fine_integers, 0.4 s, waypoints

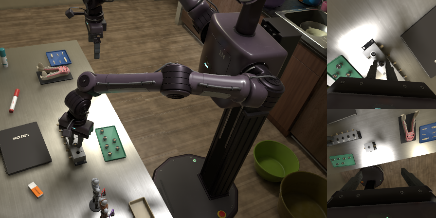R 534 -261 265, 0 0 -100, 0 -100 0, 110. L 656 29 45, 7 -2 -100, 81 -58 7, 23. Camera 746 836 1002, -34 -65 -68, -93 33 15
53447,-26069,26489,-31397,-12,28,11000,65645,2943,4512,27450,14198,744,2283

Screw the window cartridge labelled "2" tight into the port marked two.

53476,-26050,26479,-31409,-16,18,11000,65583,3039,4574,21274,22283,479,2281
